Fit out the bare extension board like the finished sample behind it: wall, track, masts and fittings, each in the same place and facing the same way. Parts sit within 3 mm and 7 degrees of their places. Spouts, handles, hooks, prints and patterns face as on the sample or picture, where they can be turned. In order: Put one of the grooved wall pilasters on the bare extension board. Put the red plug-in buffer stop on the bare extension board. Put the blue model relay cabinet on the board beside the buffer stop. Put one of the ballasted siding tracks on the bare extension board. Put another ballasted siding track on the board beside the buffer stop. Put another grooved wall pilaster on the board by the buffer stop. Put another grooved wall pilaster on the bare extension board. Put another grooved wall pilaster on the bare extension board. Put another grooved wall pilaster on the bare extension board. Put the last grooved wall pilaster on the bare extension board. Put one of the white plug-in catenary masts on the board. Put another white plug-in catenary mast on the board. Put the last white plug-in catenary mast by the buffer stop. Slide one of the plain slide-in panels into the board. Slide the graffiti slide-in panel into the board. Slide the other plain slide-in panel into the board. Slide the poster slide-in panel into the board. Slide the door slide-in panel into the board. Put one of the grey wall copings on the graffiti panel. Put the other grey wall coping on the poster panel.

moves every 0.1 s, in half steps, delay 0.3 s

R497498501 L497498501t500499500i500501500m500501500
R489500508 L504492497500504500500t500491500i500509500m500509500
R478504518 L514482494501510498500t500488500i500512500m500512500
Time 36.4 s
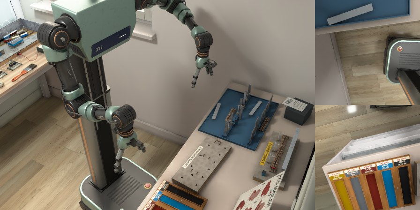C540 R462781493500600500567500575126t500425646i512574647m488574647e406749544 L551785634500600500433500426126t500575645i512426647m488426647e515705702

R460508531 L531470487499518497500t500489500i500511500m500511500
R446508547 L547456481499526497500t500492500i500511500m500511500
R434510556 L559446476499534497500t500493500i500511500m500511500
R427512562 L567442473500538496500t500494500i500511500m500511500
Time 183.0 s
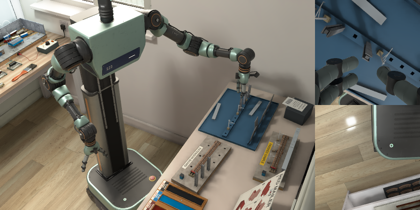C540 R401872570500600500573500569126t500425646i512574647m488574647e359765616 L605808630501600501499501400022t500520646i512481647m488481647e542759677

L499528502
L499538502
L497542501
L498536499
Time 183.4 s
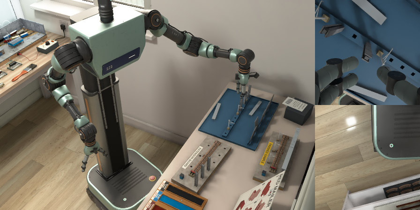C540 R401872570500600500573500569126t500425646i512574647m488574647e359765616 L605811630501600501499501400022t500520646i512481647m488481647e541760677

L498526499
L498512499
hold
hold
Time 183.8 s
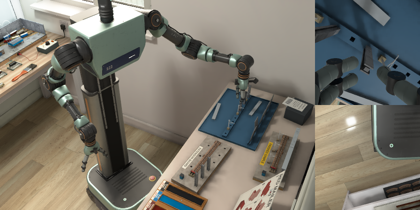C540 R401872570500600500573500569126t500425646i512574647m488574647e359765616 L606819630501600501499501400022t500520646i512481647m488481647e540762675

L497496501
Lt500497501i500503501
Lt500493499i500507498
Lt500492498
Lt500492498i500507498
Lt500493498i500506498
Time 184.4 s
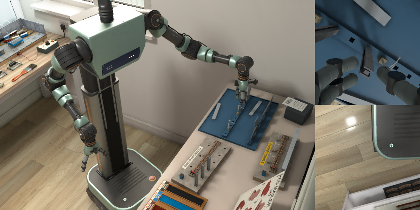C540 R401872570500600500573500569126t500425646i512574647m488574647e359765616 L605820630501600501499501400020t500519646i512482647m488481647e539763675

Lt500493498i500506497
Lt500493498i500506497
hold
hold
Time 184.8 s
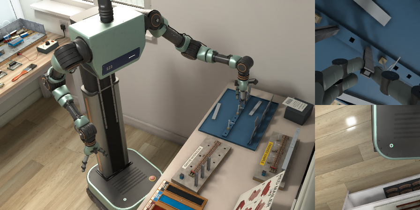C540 R401872570500600500573500569126t500425646i512574647m488574647e359765616 L605820630501600501499501400009t500511644i512488645m488481647e539763675

Li500507498
hold
hold
L498484499
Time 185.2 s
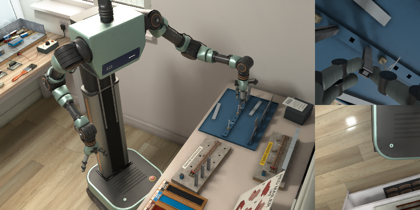C540 R401872570500600500573500569126t500425646i512574647m488574647e359765616 L605820630501600501499501400008t500509644i512488645m488481647e539763675

L498470499
L497456501
L496444500
L496426498
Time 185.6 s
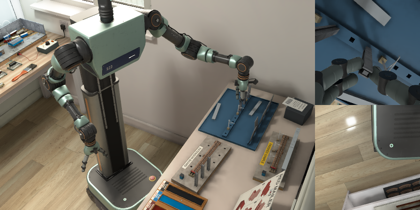C540 R401872570500600500573500569126t500425646i512574647m488574647e359765616 L606818630501600501499501400008t500509644i512487645m488481647e540762675

L495412493
L487414473
L472426448
L459460426498502495500
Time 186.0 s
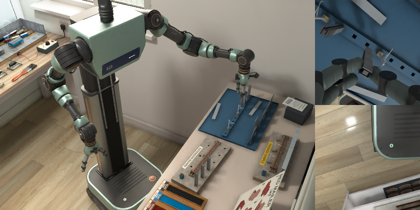C540 R401872570500600500573500569126t500425646i512574647m488574647e359765616 L605805630501600501499501400008t500509644i512487645m488481647e543757678

L451486411495504487500
L448502407493504483500
L448510407492502485500
L448512407493502492500
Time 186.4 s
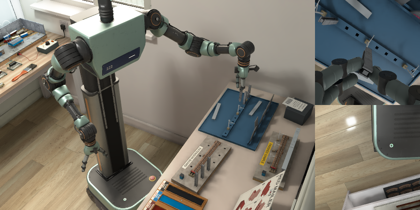C540 R401872570500600500573500569126t500425646i512574647m488574647e359765616 L600793620503600500498500400008t500509644i512487645m488481647e544759672

L448512403495504497500
L451510406497504501500
L450512404497504501500
L451512406497504501500
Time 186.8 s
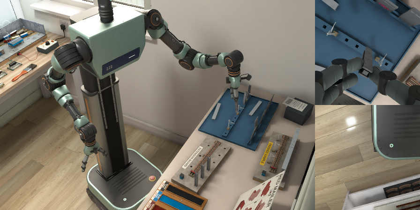C540 R401872570500600500573500569126t500425646i512574647m488574647e359765616 L590795600513599495496495400008t500509644i512487645m488481647e535770657

L450512408498502504500
L451510409504502506500
L452512407508504511500
L452512403512504512500
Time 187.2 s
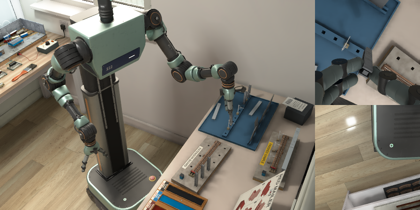C540 R401872570500600500573500569126t500425646i512574647m488574647e359765616 L579798579512599493493493400008t500509644i512487645m488481647e524774636

L451512404512502512500
L452510407508502506500
L453512410502504501500
L452518413
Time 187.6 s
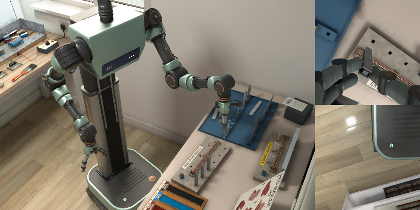C540 R401872570500600500573500569126t500425646i512574647m488574647e359765616 L569801559504600498491499400008t500509644i512487645m488481647e517768616

L459524426498502499500
L475532452
L492536485
L499534502
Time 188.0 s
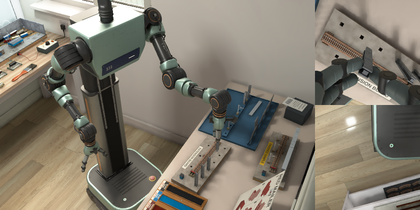C540 R401872570500600500573500569126t500425646i512574647m488574647e359765616 L559804539501600502489502401008t500509644i512487645m488481647e512759602

L500526504
hold
L499502502
hold
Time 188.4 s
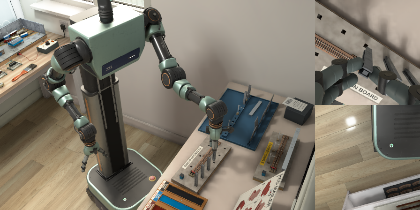C540 R401872570500600500573500569126t500425646i512574647m488574647e359765616 L556812533501600502489502401008t500509644i512487645m488481647e512755599

hold
hold
hold
L500498504
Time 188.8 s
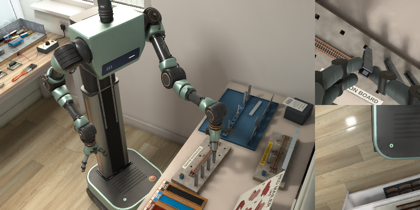C540 R401872570500600500573500569126t500425646i512574647m488574647e359765616 L556814533502600502489502401008t500509644i512487645m488481647e512756599

L502498505
hold
hold
hold
L499500502500502500500
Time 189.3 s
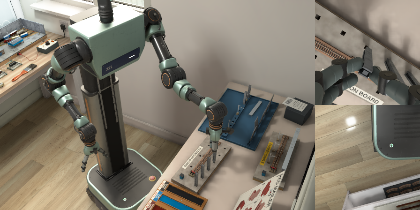C540 R401872570500600500573500569126t500425646i512574647m488574647e359765616 L556814533501600501489502401008t500509644i512487645m488481647e512756599

L498502504503504499500
L498502504503506499500
L499502502
L499502502501502498500
hold
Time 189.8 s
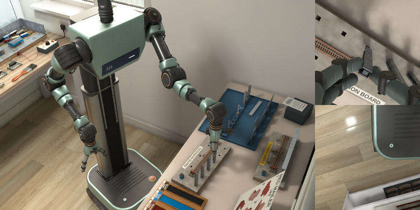C540 R401872570500600500573500569126t500425646i512574647m488574647e359765616 L556814533502600503486503401008t500509644i512487645m488481647e512755599

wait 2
L499500502
L501502503
L501502503
L499504502
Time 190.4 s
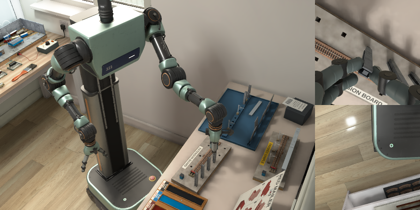C540 R401872570500600500573500569126t500425646i512574647m488574647e359765616 L556815534503600503485504401008t500509644i512487645m488481647e512755599

L499506502
L498506504
hold
hold
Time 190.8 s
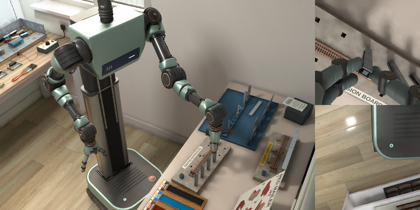C540 R401872570500600500573500569126t500425646i512574647m488574647e359765616 L556816534503600503485504401008t500509644i512487645m488481647e512755599

hold
Lt500503499i500497499
hold
L499502502t500503499
Lt500504499i500497500
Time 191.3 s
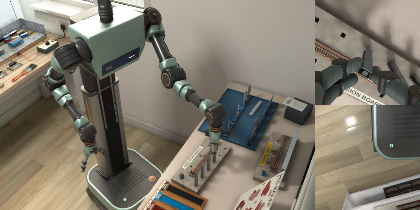C540 R401872570500600500573500569126t500425646i512574647m488574647e359765616 L556816534503600503485503401008t500509644i512487645m488481647e512756599

L499498502t500505500i500495501
Lt500507502
Lt500506502i500498501
Lt500504502i500499501
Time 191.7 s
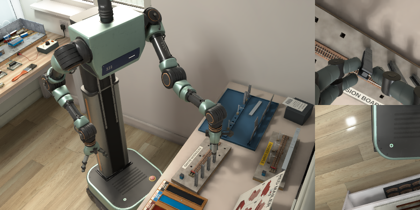C540 R401872570500600500573500569126t500425646i512574647m488574647e359765616 L556817534503600503485504401014t500513643i512484644m488481647e512755599

Li500500501
Lt500501501i500500501
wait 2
L499484502
L501468503
L503458508495500502500
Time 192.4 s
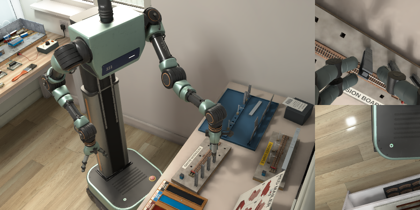C540 R401872570500600500573500569126t500425646i512574647m488574647e359765616 L556817534503600503485504401023t500520646i512480646m488481647e512756599

L505460518489500504500
L508476529482500505500
L511492532479502507500
L508510524484502505500
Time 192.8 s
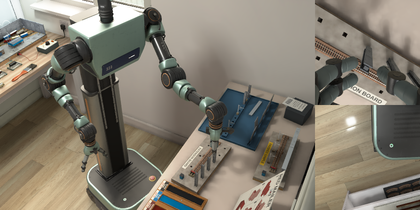C540 R401872570500600500573500569126t500425646i512574647m488574647e359765616 L556812534502600502485502401023t500520646i512481647m488481647e511756599

L506518514490500502500
L502518505
L499514502
L497516501
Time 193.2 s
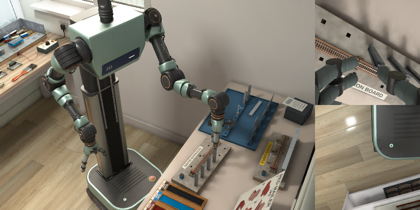C540 R401872570500600500573500569126t500425646i512574647m488574647e359765616 L558809539498599489485489402023t500520646i512481647m488481647e511764607

L498518504
L500522504
L498524504
hold
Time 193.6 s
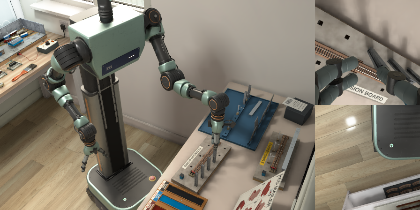C540 R401872570500600500573500569126t500425646i512574647m488574647e359765616 L559812539498599486485486402022t500520645i512481647m488481647e511766609

hold
L498508504
L500496504t500502501
L498480504
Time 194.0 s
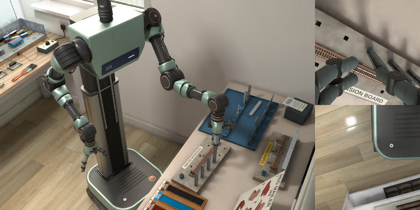C540 R401872570500600500573500569126t500425646i512574647m488574647e359765616 L559813539499599485485485402021t500519645i512481647m488481647e511766609

L499462502t500501501
L497456501
L496460503t500499500
L499476502
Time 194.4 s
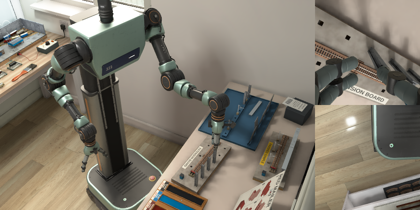C540 R402872570500600500573500569126t500425646i512574647m488574647e359765616 L559811539498599487485487402023t500521646i512481647m488481647e511766609

hold
hold
hold
L506498519500506500500
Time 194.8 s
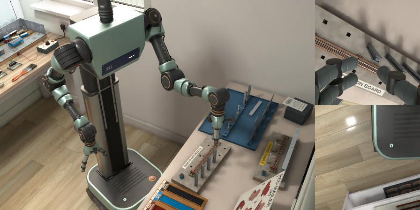C540 R401872570500600500573500569126t500425646i512574647m488574647e359765616 L558805539498599487485487402023t500520646i512481647m488481647e511765608

L515500537501514498500
L529500559502522496500
L540500576502530496500
L546502588502536496500
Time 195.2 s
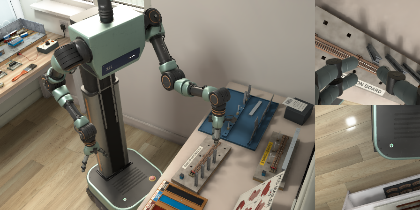C540 R401872570500600500573500569126t500425646i512574647m488574647e359765616 L560805542498599487482487402022t500520646i512481647m488481647e512766610

L549502596503538495500
L549502596503538495500
L549502596503538495500
L549500598503538495500
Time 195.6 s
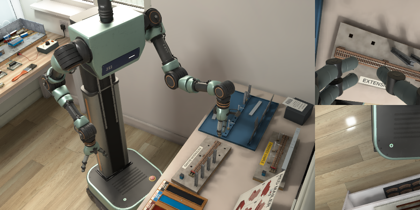C540 R401872570500600500573500569126t500425646i512574647m488574647e359765616 L569805558498599489459489409022t500520646i512481647m488481647e519771622

L551500599504540497500
L550502596504540497500
L549502594504538497500
L549500596503538495500
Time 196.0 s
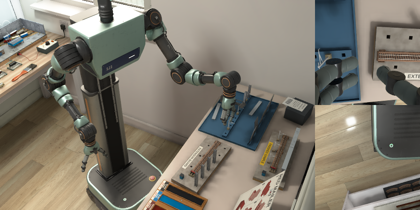C540 R401872570500600500573500569126t500425646i512574647m488574647e359765616 L580806579500600491435493424022t500520646i512481647m488481647e528772640

L549500598503538495500
L547500595504538497500
L549500596504538497500
L549502596504538497500
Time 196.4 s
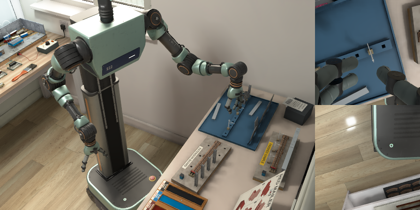C540 R401872570500600500573500569126t500425646i512574647m488574647e359765616 L591807599500600494416497446022t500520646i512481647m488481647e536769658

L549502596504540497500
L547500595504540497500
L548500593504538497500
L545500589504536497500
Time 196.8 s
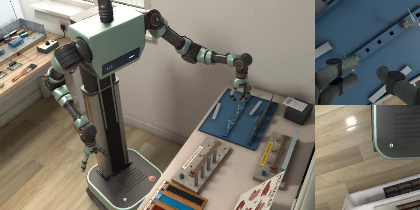C540 R401872570500600500573500569126t500425646i512574647m488574647e359765616 L602807620500600496404499472022t500520646i512481647m488481647e541761673

L541500579503532499500
L531498563503526499500
L520498541501518498500
L507498521501510498500
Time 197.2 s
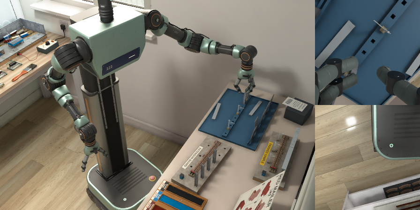C540 R401872570500600500573500569126t500425646i512574647m488574647e359765616 L611808637501600498400501496022t500520646i512481647m488481647e544755682

L501498507
hold
hold
hold
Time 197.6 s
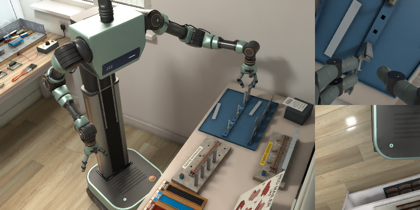C540 R401872570500600500573500569126t500425646i512574647m488574647e359765616 L616808647501600499401501511022t500520646i512481647m488481647e545751685

hold
L495498497
L496496496
hold
hold
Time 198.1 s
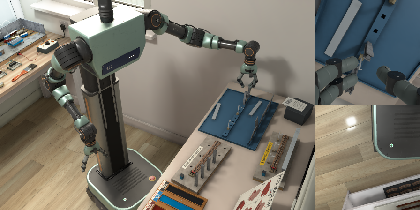C540 R401872570500600500573500569126t500425646i512574647m488574647e359765616 L616808648501600499401501511022t500520646i512481647m488481647e545751685

hold
L496514500
L496530500502500501500
L496538498
L498540499
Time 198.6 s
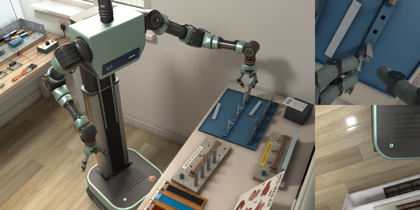C540 R401872570500600500573500569126t500425646i512574647m488574647e359765616 L616808647501600499401501511022t500520646i512481647m488481647e545751685

L498534499
L498524499
L497512501
hold
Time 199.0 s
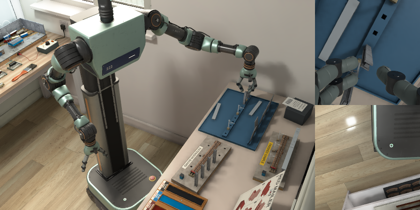C540 R401872570500600500573500569126t500425646i512574647m488574647e359765616 L616817647500600499401500511022t500520646i512481647m488481647e544755681

hold
hold
Lt500493499i500507498
hold
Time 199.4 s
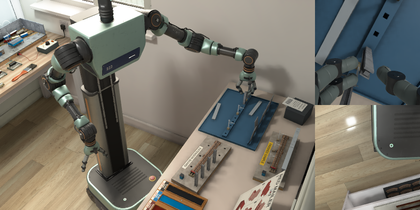C540 R401872570500600500573500569126t500425646i512574647m488574647e359765616 L616820647501600499401501511022t500520646i512481647m488481647e544756681

Lt500493498i500507498
Lt500493498i500506498
Lt500493498i500506498
Li500506498
Lt500494499i500506497
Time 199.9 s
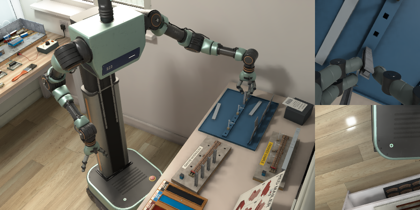C540 R401872570500600500573500569126t500425646i512574647m488574647e359765616 L616820647501600499401501511013t500514645i512487645m488481647e544756681

hold
hold
hold
L498484499
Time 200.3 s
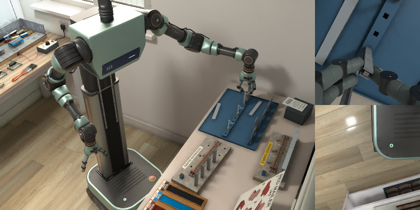C540 R401872570500600500573500569126t500425646i512574647m488574647e359765616 L616820647501600500401501511008t500510644i512488644m488481647e544756681

L498468499
L498452499
L496440498
L496420498
